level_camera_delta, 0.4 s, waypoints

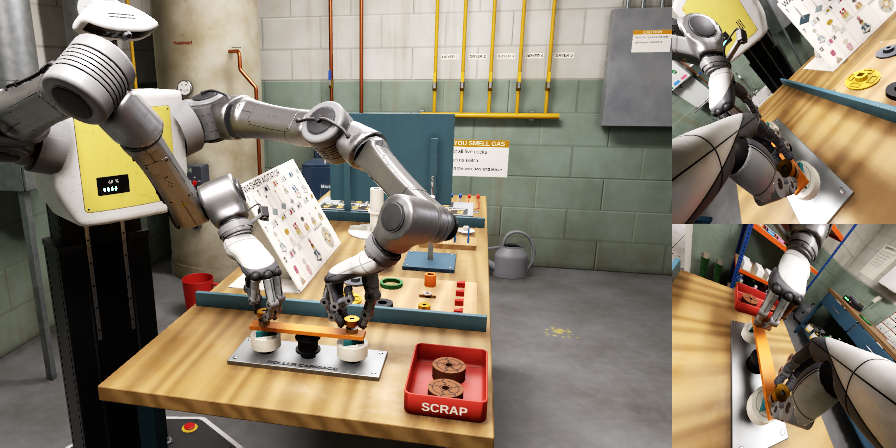R -141 450 1031, 0 100 0, 62 0 -79, 22, tips 15 30 134, 26 68 136, 6 68 135, -11 46 60. L 26 451 992, 0 100 0, 89 0 -45, 22, tips 15 -31 134, 27 -70 135, 6 -70 135, -11 -47 60. Base. Camera 1324, 0 26 96, 100 1 0

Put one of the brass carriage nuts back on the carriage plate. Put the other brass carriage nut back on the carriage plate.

R499500502500396500514t499493500i500509500m500508500r500498505 L501500503500396500510t499503500i500495500m501493499r500502505 B500500500
